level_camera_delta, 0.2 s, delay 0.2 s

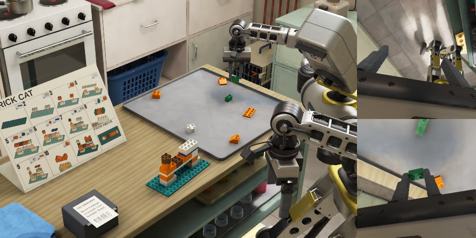R 237 1004 1983, 0 100 1, -100 0 2, 30. L 230 798 962, 0 100 0, -9 0 100, 110. Base. Camera 1081, 0 52 85, 100 0 0

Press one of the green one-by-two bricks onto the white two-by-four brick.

R461484405499513500470 L500500500 B500500500
